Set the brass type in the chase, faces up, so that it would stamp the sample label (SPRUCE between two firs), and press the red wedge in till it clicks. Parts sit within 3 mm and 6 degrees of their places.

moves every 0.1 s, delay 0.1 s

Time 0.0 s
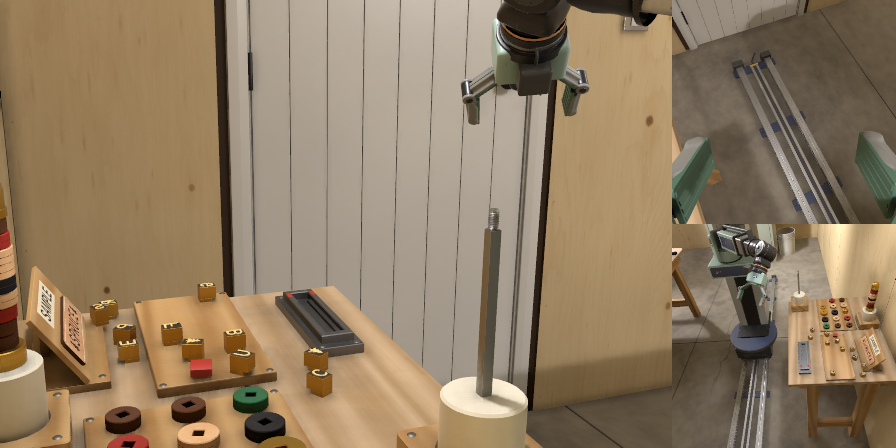C515 R555523474513567573599490492096e567489417

hold
B504500500
B513500500
B526500500
B539500500
B550500500
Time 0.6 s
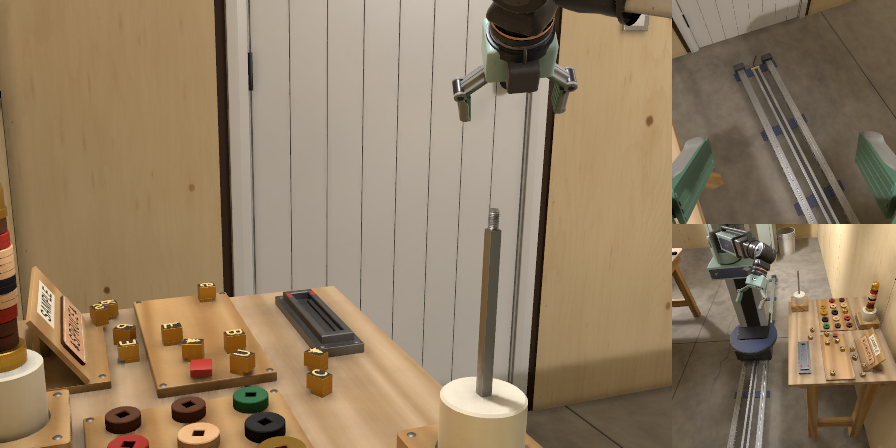C515 R552523481513567573599490492096e565489422

B557500500
B561500500
B562500500
B561500500
B556501499
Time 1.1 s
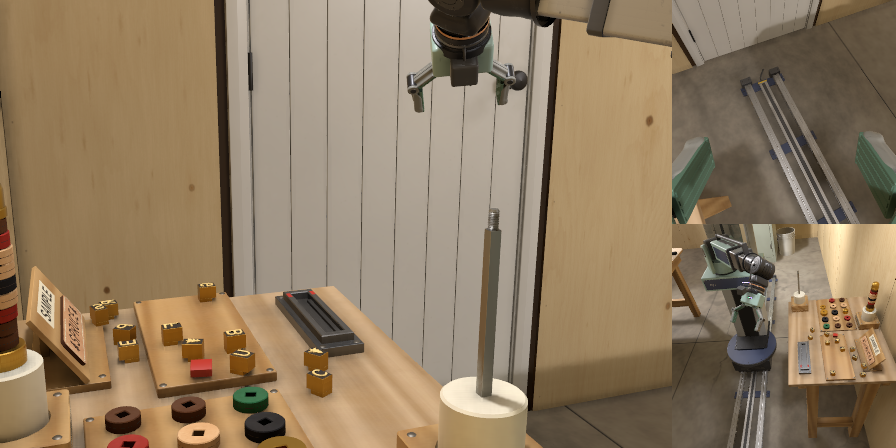C515 R542523511513567573599490492096e555489452

B549501499
B539500500
B527499500
B514500500
hold
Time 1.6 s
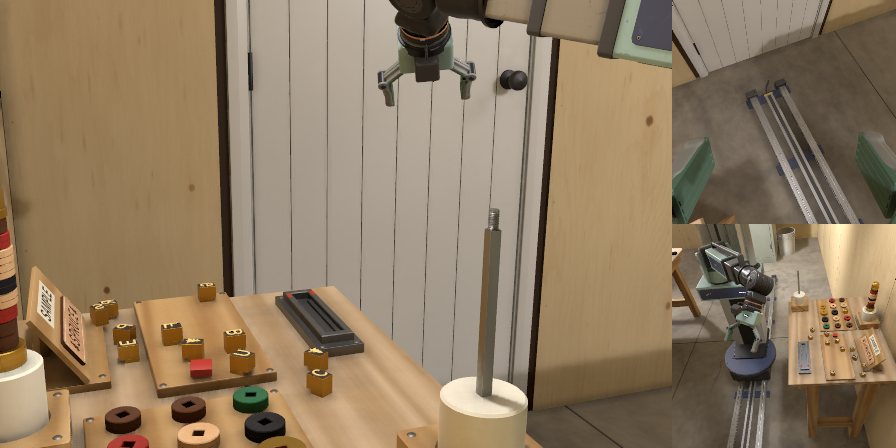C515 R534523532514567573599489491096e547489475

hold
hold
hold
hold
hold
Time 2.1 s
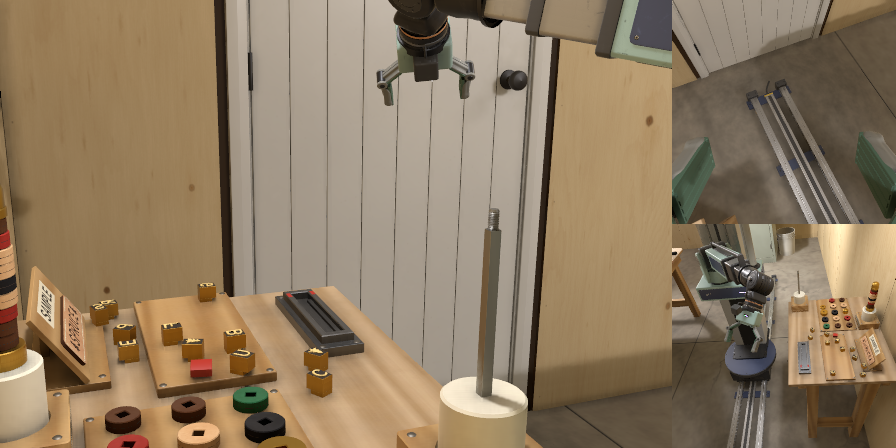C515 R534523532513567573599490491096e546489476

R488500487499498501500
R474501473497496501500
R459501458495493502500
R452502450493491502500
R448504446492490502500
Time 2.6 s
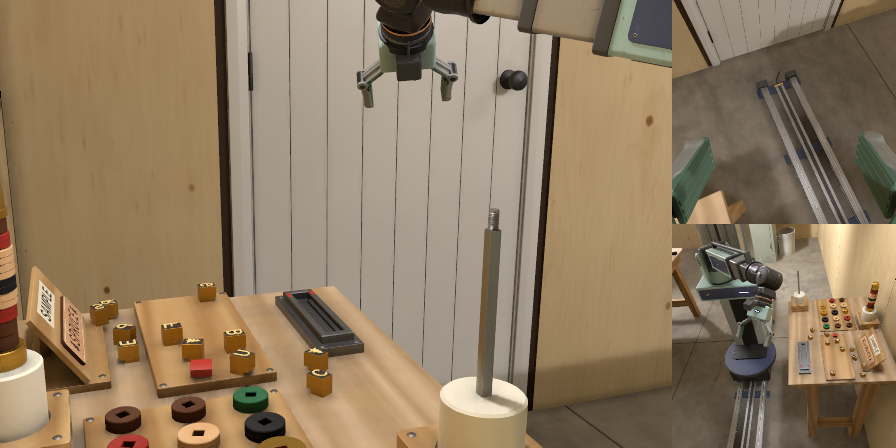C515 R524523522508570571600491497096e542488470

R446505444491489502500
R445508444490488503500
R446510444489487503500
R446513444489486502500
R447516445489486502500
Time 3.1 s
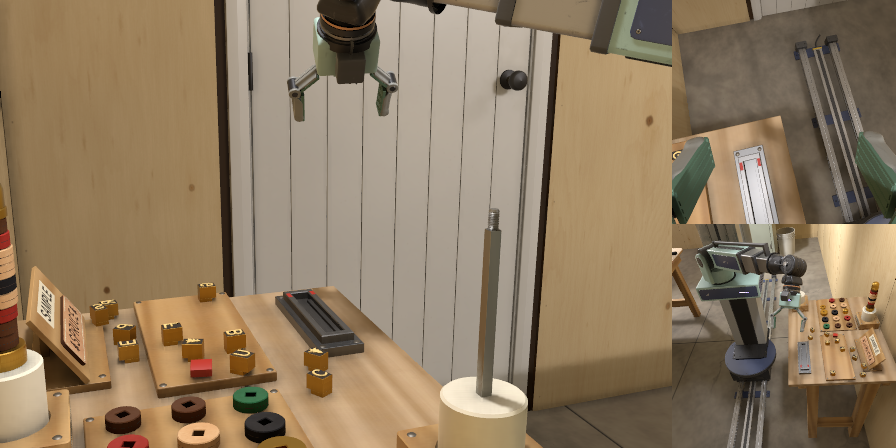C515 R500526496494579560599495516096e528486454

R452521451489487501500
R461524460491488501500
R476518475494492501500
R489510489
hold
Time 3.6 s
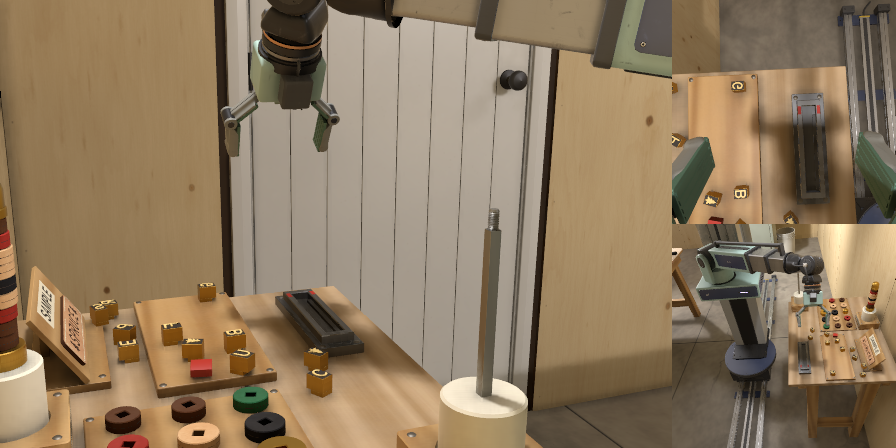C515 R483535478484586548594499533096e516489444

R500500500499500500500
hold
hold
R492504486499502500460
R483510471499505500460
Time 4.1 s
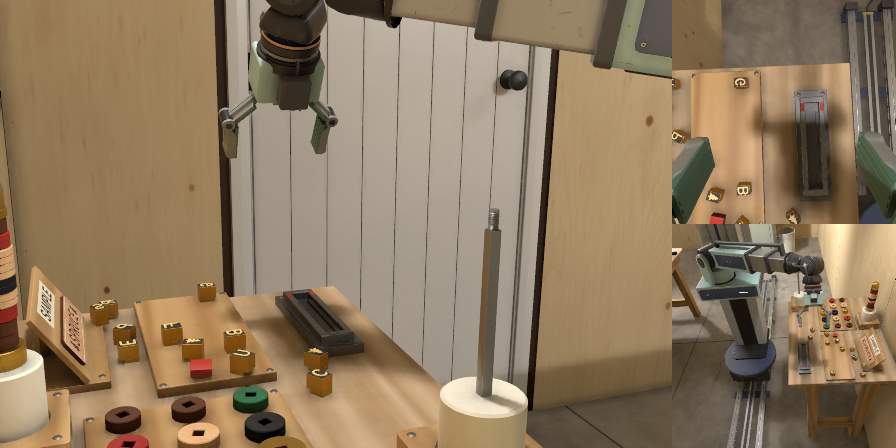C515 R483535478484587547594500533096e516489444

R474522456499508500460
R470532449499510499460
R470543448499511499476
R471549451500512500500
R474555456500511500500
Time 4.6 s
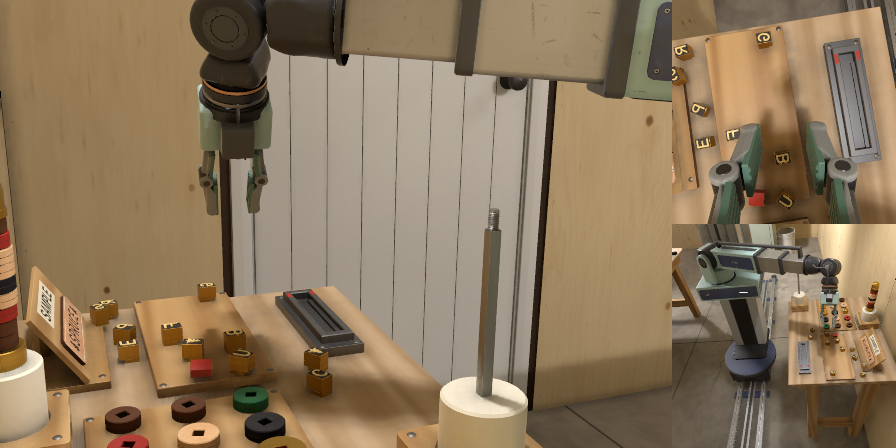C515 R471548458491587548598500520033e503498429

R478558462501510500500
R483554471501508500500
R488545481500505501500
R494528491500503501500
hold
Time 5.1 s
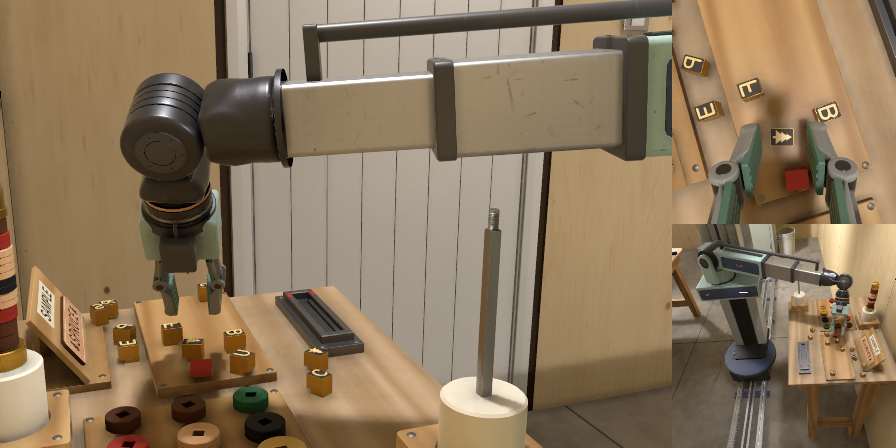C515 R463571444497586550600500507033e490519414

R500503499
hold
hold
R500508502
R500516504500501500500
R500520505
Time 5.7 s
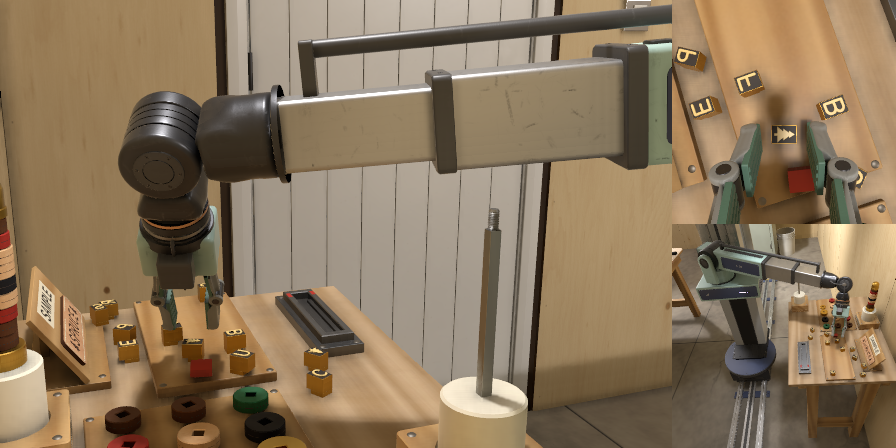C515 R463575443497587550600500506033e489522414

R499516504
R500510502
hold
hold
hold
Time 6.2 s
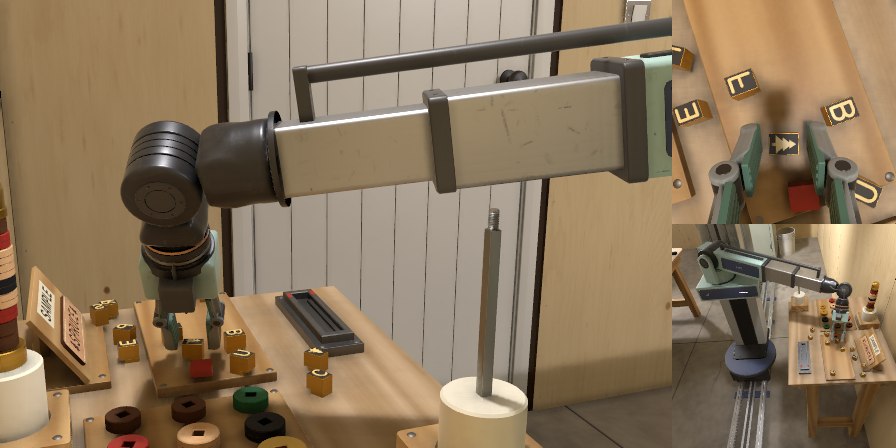C515 R463580445497586550600500505033e489527415

R500500500500500500467
hold
hold
hold
R500498501499501500500
R502488502497507502500
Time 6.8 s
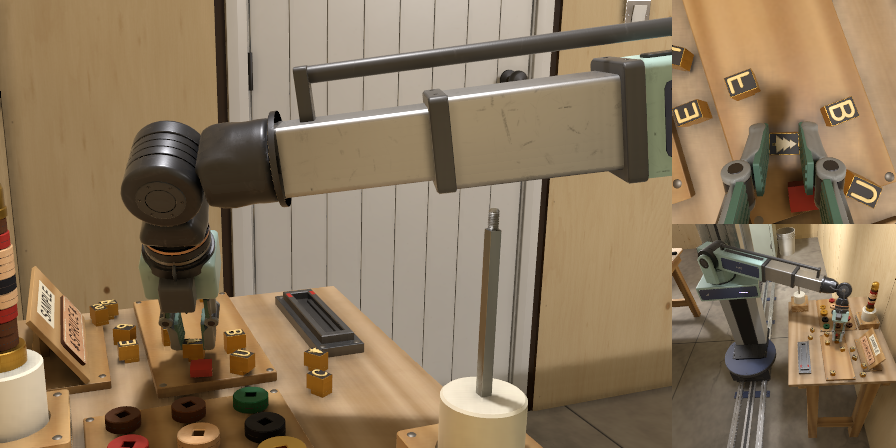C515 R463580445497586550600500505021e489527415

R505477503495515504500
R510472505492528507500
R514473507490539509500
R518477509489547510500
R520480510489549509500
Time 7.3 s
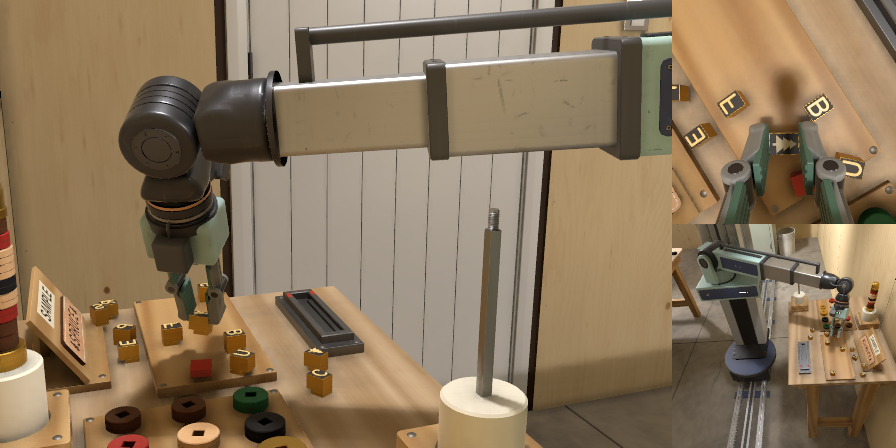C515 R466571446504591542597507475021e488518421

R522484511489550508500
R522487511490551506500
R523490511490551504500
R524492512491551502500
R525495512491551500500
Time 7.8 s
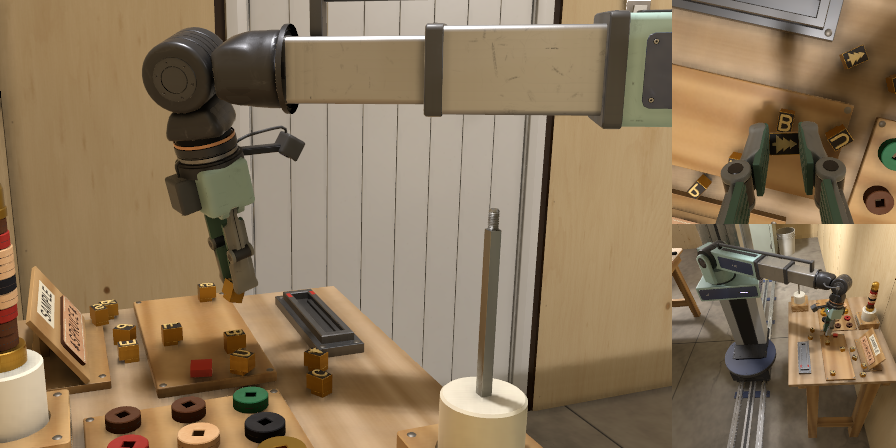C515 R475564451517597517549507413021e490509437

R525497512491551498500
R525500512492551496500
R525502513492551494500
R526505513492551492500
R526508512491550490500
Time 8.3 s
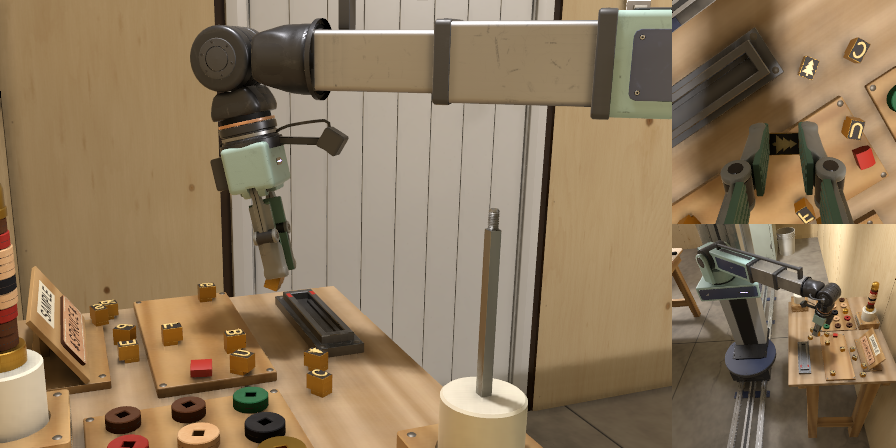C515 R487563457522597488472494404021e498508456

R526513512491549488500
R525518512491547486500
R521522510492541486500
R515523508494532488500
R509516504496519492500
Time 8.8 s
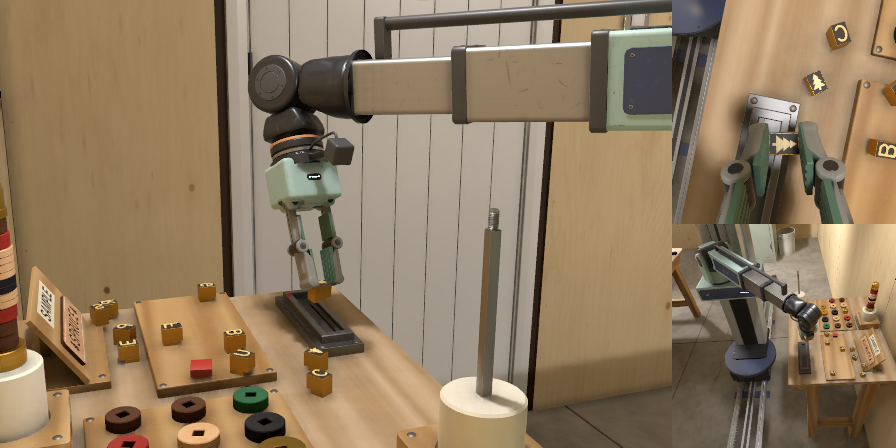C515 R498570462519589459413495450021e509517474

R504508502
hold
R500500500500501500500
hold
hold
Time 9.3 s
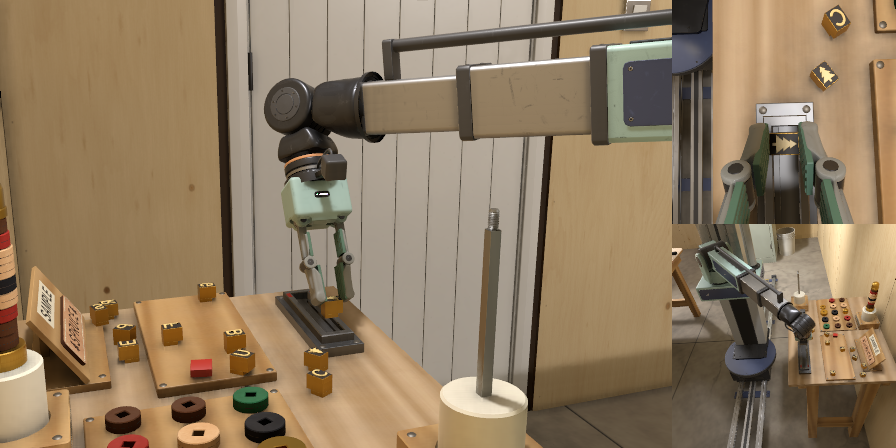C515 R500574463517586453406500466021e512522478

R501506500
R502512500
R502513499
R500509499
R499505499
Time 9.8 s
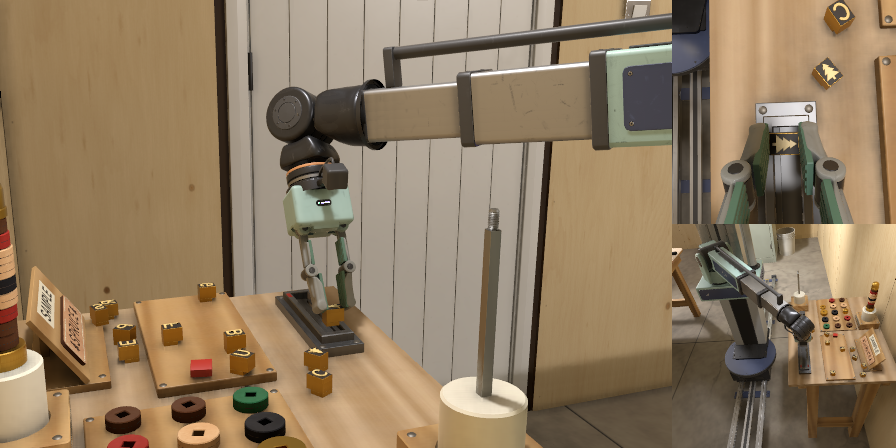C515 R501577463517586452406500466021e513525478

R498503499
R498503499
R499504499
R501505498
R502504497
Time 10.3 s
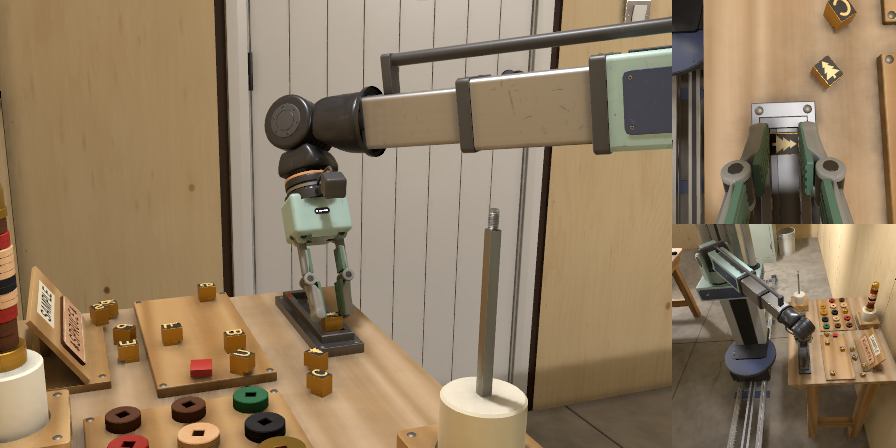C515 R500579463517586453406500466021e512527478

hold
hold
hold
R500500499500500500510
R500500499500500500507
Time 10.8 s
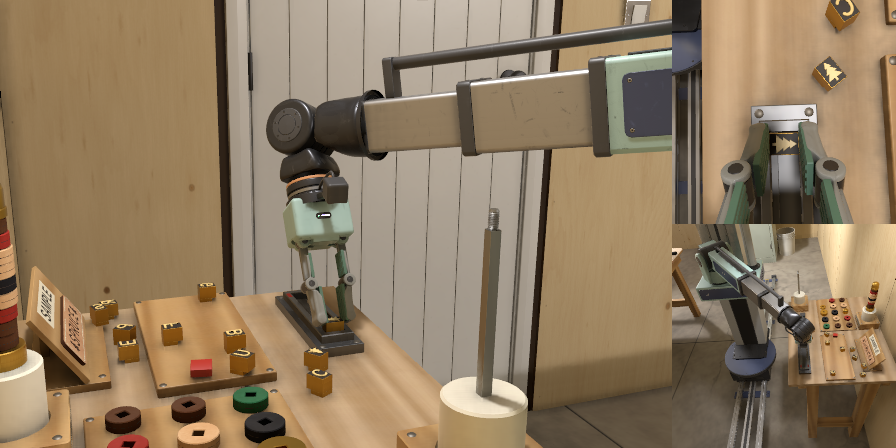C515 R501580462517586453406500466021e513527477

hold
hold
R498495500501496502500
R494485499503490505500
R488480496507480512505
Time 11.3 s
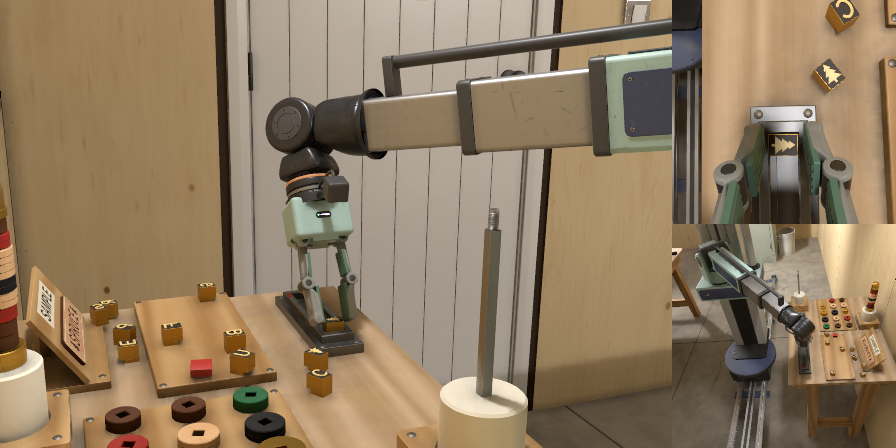C515 R500579462517587454407499464028e512527477

R482483494513470520500
R477488492518462526500
R475492491522459529500
R474494491525458529500
R474495491526458527500
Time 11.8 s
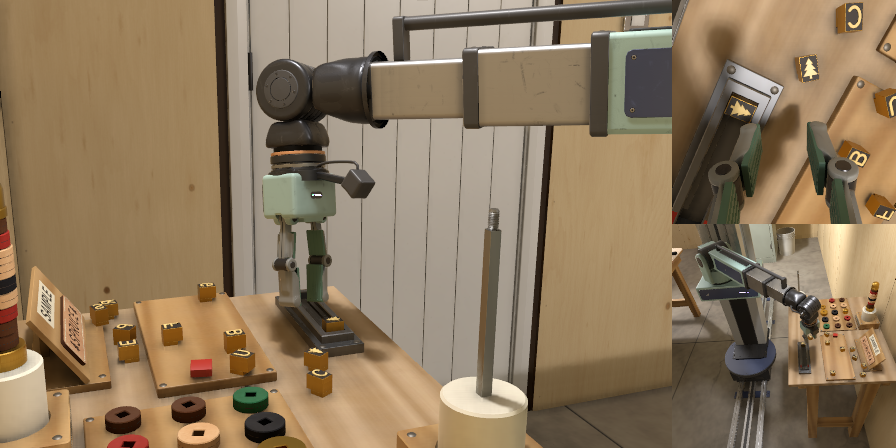C515 R491573459501598482440486421033e513516462

R473496491528457524500
R472497491529456521500
R470498491529455515500
R469499491530454509500
R467500492529453501500
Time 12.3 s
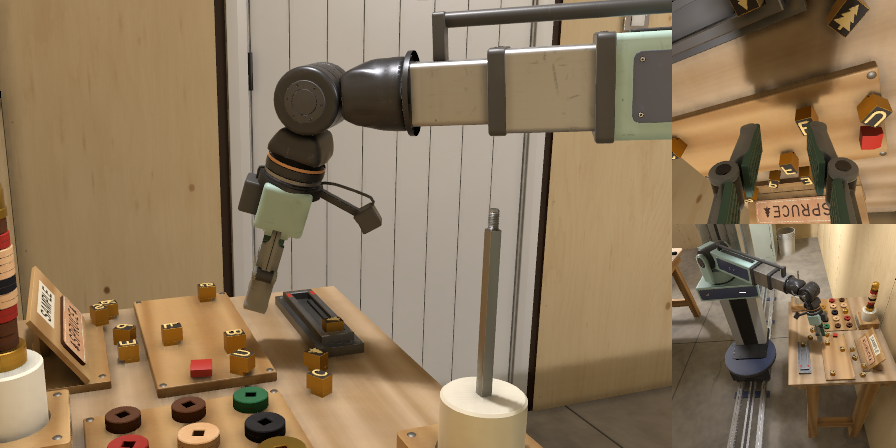C515 R479571455470594514506516402033e520515442

R466500492528453493500
R465500492527454485500
R464501492525455478500
R464501492524456473500
R463502493522458470500
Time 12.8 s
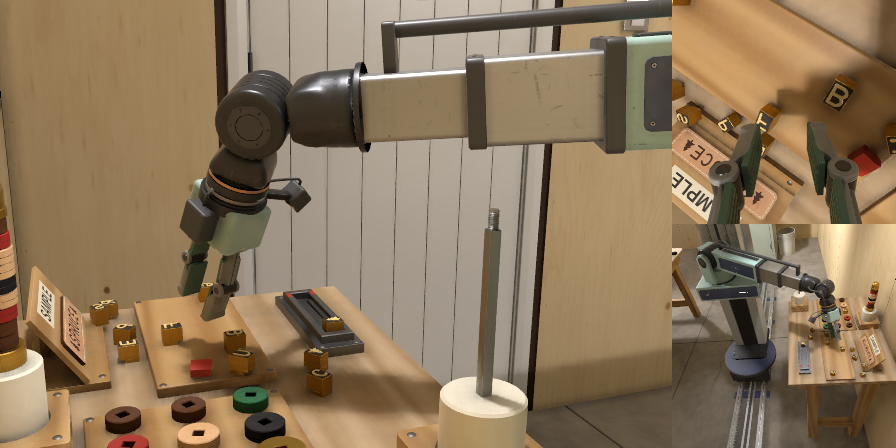C515 R463571451470591530572542445033e507518431

R464503493522458469500
R464505493522458470500
R468507494520460474500
R474508495517464480500
R484506498512474487500
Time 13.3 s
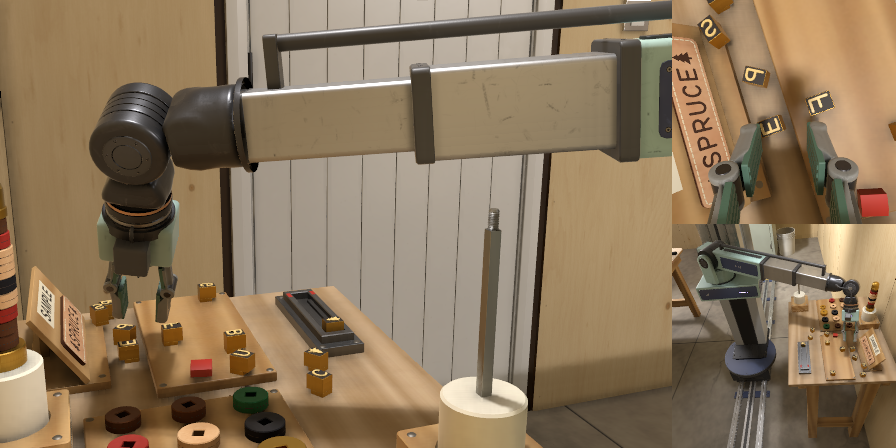C515 R447573448486587547599509513033e481521420

R492504499506485494500
hold
hold
hold
R500509502500497500500
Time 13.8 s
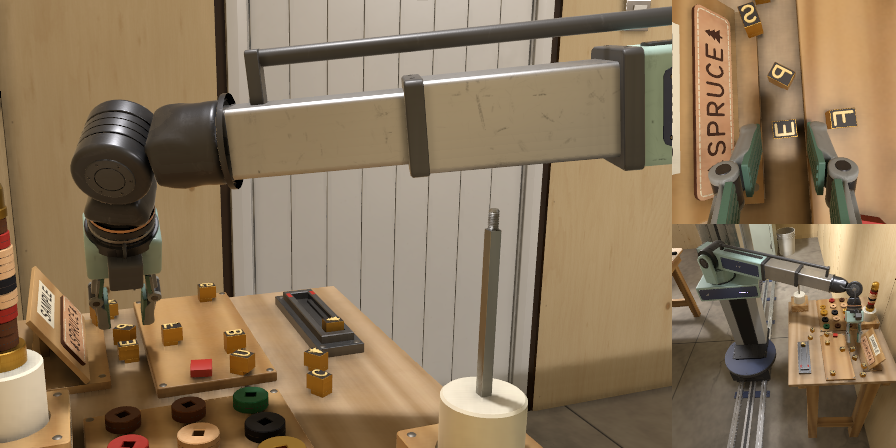C515 R444575447484585551595500531033e478524417

R499518505500494500500
R499522506
R498520505500497501500
R499513503
hold
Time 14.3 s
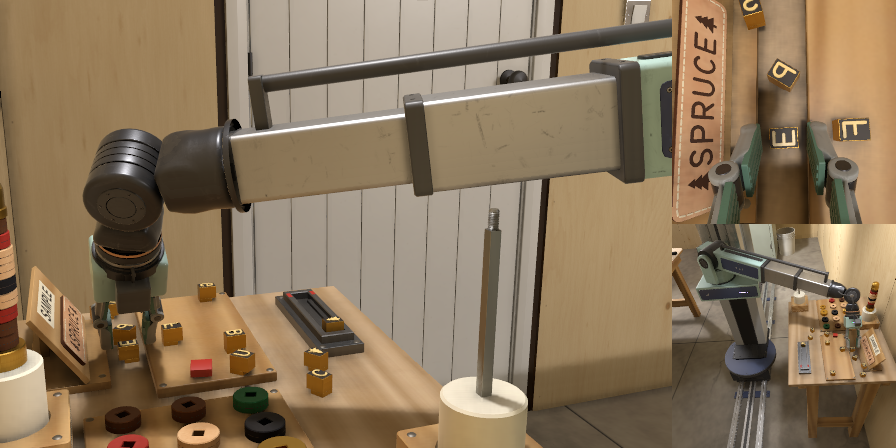C515 R444582449480584550593500536033e479530419

hold
hold
R500500500500500500467
hold
hold
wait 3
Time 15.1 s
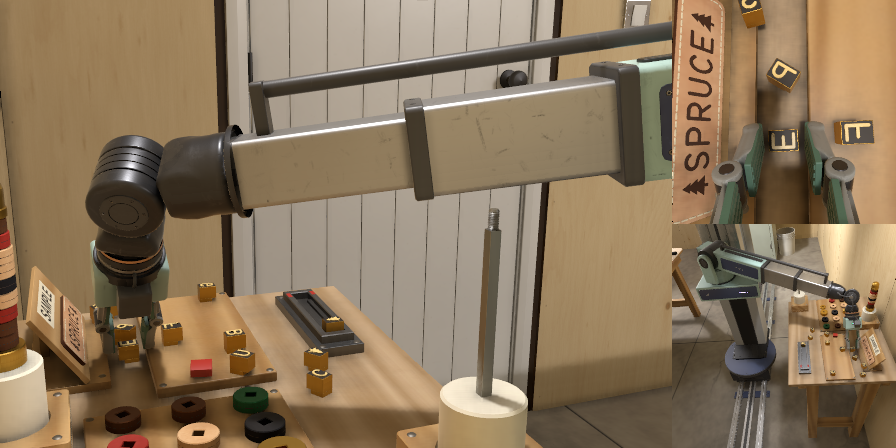C515 R444583450480584550593500537022e480531419

R500497500500501500500
R502485500498503501500
R505471501496509503500
R511466503490521509500
R517470506485533515500
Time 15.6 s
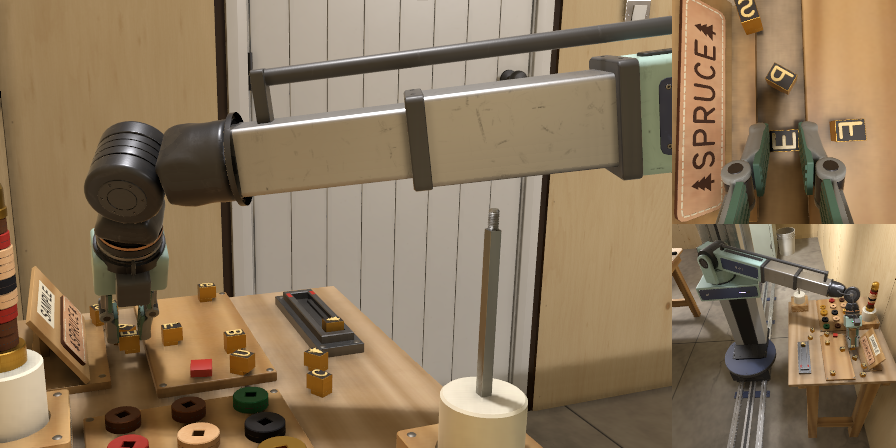C515 R444578450481585549595502533021e480527420

R523476508481540521500
R528480508480541525500
R530483508479540527500
R531487509479540528500
R531489509478541527500
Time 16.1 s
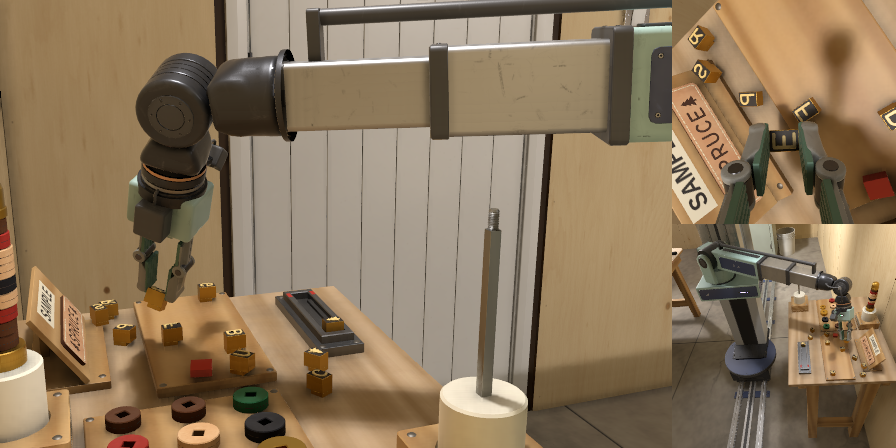C515 R454567453477591535590534473021e492514429

R532491508478542524500
R532493509476543519500
R531495509475544514500
R530496509473544507500
R530497509472544500500
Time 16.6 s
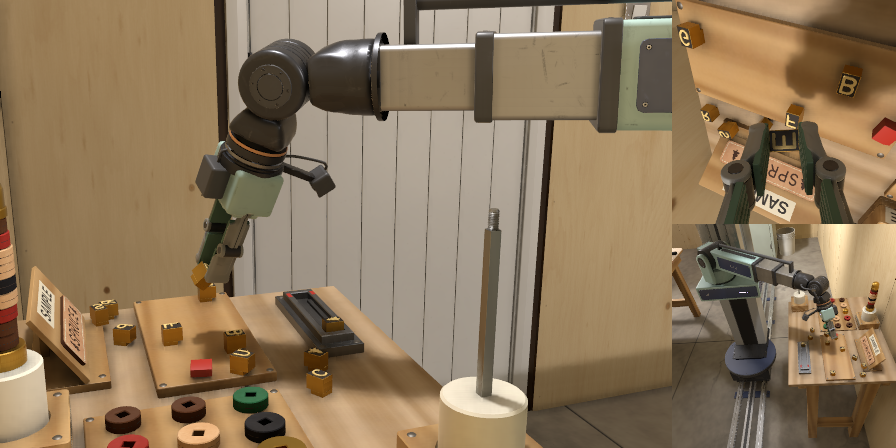C515 R469563457464591522537536414021e513511438

R528499509472544493500
R527500510472543487500
R526502510472542482500
R526504510473540478500
R526506510474539474500
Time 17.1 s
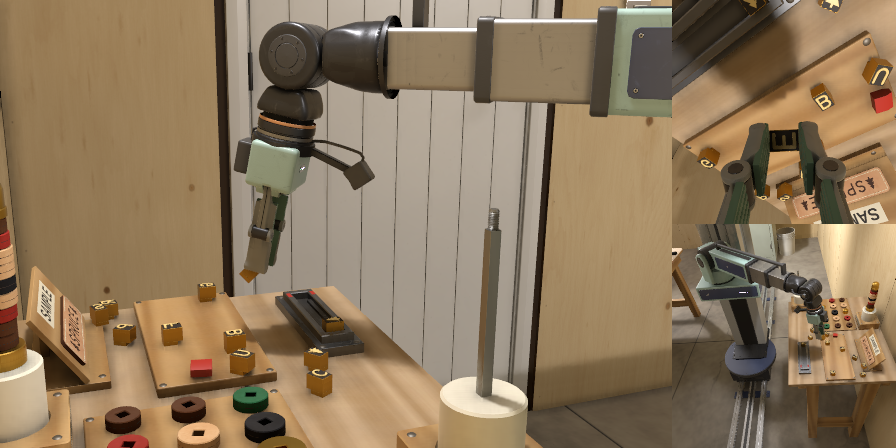C515 R481563461483599500472495404021e515507453

R525509510475538472500
R526513511477538470500
R527517511479537471500
R524521509483534475500
R520522507488528480500
